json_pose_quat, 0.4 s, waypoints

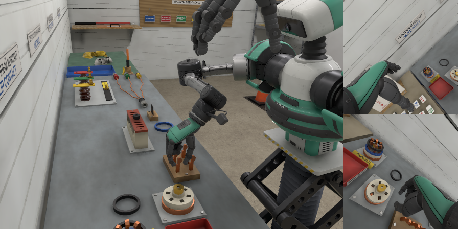R 449 -15 118, 1 1 -100, 100 1 1, 12, tips 16 27 124, 16 65 125, 6 43 73, -10 40 65, -21 39 59. L 480 317 526, -1 -1 -100, -98 17 0, 96, tips 15 12 123, 21 -106 124, 4 -106 125, -13 -107 122, -28 -104 102. Base. Camera 700 700 591, -28 -88 -39, -96 29 2
{"right": {"position": [0.449, -0.015, 0.118], "rotation": [0.001, -0.704, -0.710, -0.005], "gripper": 0.012, "thumb": [0.016, 0.027, 0.124], "index": [0.016, 0.065, 0.125], "middle": [0.006, 0.043, 0.073], "ring": [-0.010, 0.040, 0.065], "little": [-0.021, 0.039, 0.059]}, "left": {"position": [0.480, 0.317, 0.526], "rotation": [0.005, 0.643, -0.766, 0.001], "gripper": 0.096, "thumb": [0.015, 0.012, 0.123], "index": [0.021, -0.106, 0.124], "middle": [0.004, -0.106, 0.125], "ring": [-0.013, -0.107, 0.122], "little": [-0.028, -0.104, 0.102]}, "base": [0.000, 0.000, 0.000]}

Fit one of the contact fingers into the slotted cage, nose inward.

{"right": {"position": [0.434, -0.054, 0.109], "rotation": [0.002, -0.699, -0.715, -0.003], "gripper": 0.009, "thumb": [0.015, 0.031, 0.124], "index": [0.016, 0.063, 0.125], "ring": [-0.010, 0.040, 0.066], "little": [-0.021, 0.039, 0.060]}, "left": {"position": [0.480, 0.316, 0.526], "rotation": [0.005, 0.646, -0.763, 0.004]}, "base": [0.000, 0.000, -0.001]}
